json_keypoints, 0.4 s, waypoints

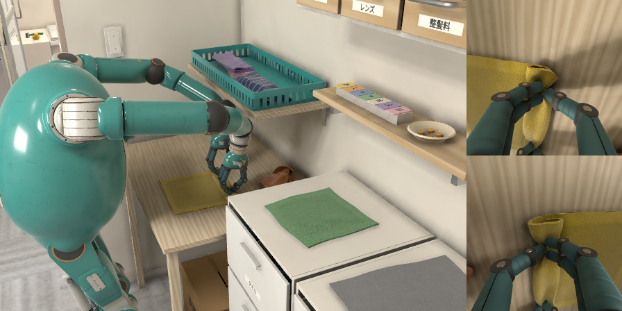R 482 -44 24, -17 5 -98, -98 1 17, 0, tips 0 -7 142, 12 9 144, -12 9 145. L 496 110 24, -18 -5 -98, 98 0 -18, 0, tips 0 8 143, 12 -9 145, -12 -9 145. Base. Camera -68 -1414 868, 34 83 -43, 92 -39 -3
{"right": {"points": [502.8, -49.8, 142.3, 491.8, -44.3, 22.5, 472.1, -44.1, 26.0], "thumb": [0.0, -6.9, 142.3], "index": [11.5, 8.5, 144.3], "middle": [-11.5, 9.1, 145.0]}, "left": {"points": [518.3, 116.4, 141.5, 506.5, 110.4, 21.8, 486.5, 110.3, 25.5], "thumb": [0.0, 8.3, 143.2], "index": [11.5, -9.2, 144.8], "middle": [-11.5, -9.1, 144.8]}, "base": [0.0, 0.0, 0.000]}

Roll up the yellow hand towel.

{"right": {"points": [500.0, -50.8, 142.8, 491.1, -45.2, 22.9, 471.3, -45.0, 26.0], "thumb": [0.0, 1.6, 138.8], "index": [11.5, -0.5, 141.4], "middle": [-11.5, -1.2, 141.0]}, "left": {"points": [515.6, 116.2, 141.8, 505.4, 110.3, 22.0, 485.6, 110.2, 25.4], "thumb": [0.0, -2.8, 138.4], "index": [11.5, -0.2, 141.8], "middle": [-11.5, -0.1, 141.9]}, "base": [-0.2, -0.1, 0.000]}
